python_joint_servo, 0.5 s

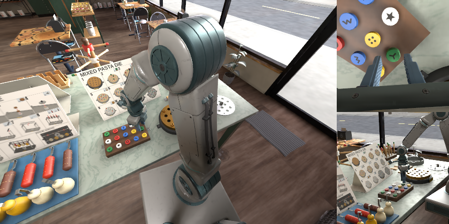R joints -19 13 8 128 -2 40 -25, 389 163 63, -1 0 -100, 80 -60 -1, 37. Torso joints 441. Camera -4 127 627, 61 -19 -77, -30 -95 0
arm.servo_j([-0.323, 0.220, 0.146, 2.241, -0.043, 0.691, -0.432])
arm.gripper.move(0.037)
torso.move(0.441)

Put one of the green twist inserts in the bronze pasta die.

arm.servo_j([-0.327, 0.263, 0.142, 2.257, -0.055, 0.632, -0.422])
